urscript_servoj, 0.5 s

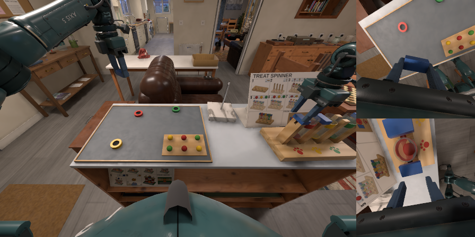R joints 114 70 -109 82 -83 95 -79, 464 -475 1053, 0 -1 -100, -100 -1 0, 46. L joints 106 25 -84 50 -86 108 -12, 592 228 1165, 1 -2 -100, -63 -78 1, 50. Torso joints 415. Base. Camera 113 0 1349, 74 0 -67, 0 -100 0
servoj([1.9922, 1.2152, -1.9104, 1.4328, -1.4428, 1.6526, -1.3861]) # right
rq_move(148) # right
servoj([1.8542, 0.4358, -1.4659, 0.8758, -1.4963, 1.8845, -0.2079]) # left
rq_move(138) # left
set_torso([0.415])
set_base([0.000, 0.000, 0.0000])

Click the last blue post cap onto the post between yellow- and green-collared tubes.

servoj([1.9147, 1.0871, -1.8938, 1.7722, -1.4151, 1.5265, -0.9192]) # right
rq_move(161) # left
